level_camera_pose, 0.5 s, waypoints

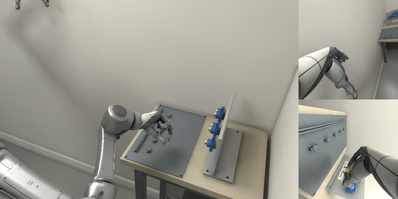R 78 658 679, 78 55 -31, 37 0 93, 10, tips 17 32 122, 18 69 124, 7 48 70, -11 46 62. L -526 307 1158, 0 100 0, -87 0 -50, 104, tips 9 10 133, 25 -112 135, 6 -113 135, -11 -113 131. Base. Camera 758, 0 58 81, 100 0 0
R519664420578555469537500593010t500500500i500500500m500500500r500500500 L369577539500600500413500450104t500500500i500500500m500500500r500500500 B500500500

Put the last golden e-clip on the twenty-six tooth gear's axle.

R539657413579553469537499593000t500505498i500495498
